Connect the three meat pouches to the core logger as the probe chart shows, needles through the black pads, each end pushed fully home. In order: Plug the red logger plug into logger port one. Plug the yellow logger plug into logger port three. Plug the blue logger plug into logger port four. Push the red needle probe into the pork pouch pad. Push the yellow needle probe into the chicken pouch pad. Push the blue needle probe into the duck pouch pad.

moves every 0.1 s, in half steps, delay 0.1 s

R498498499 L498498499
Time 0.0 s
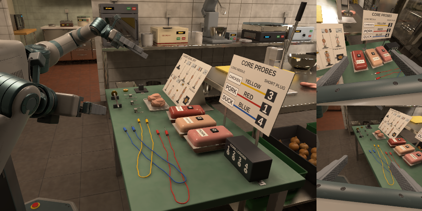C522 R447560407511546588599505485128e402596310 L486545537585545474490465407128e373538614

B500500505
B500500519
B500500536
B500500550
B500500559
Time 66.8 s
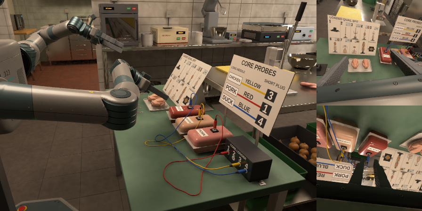C522 R511591514572558538453499588026e474560404 L453545577589545501519465408128e322538616

done
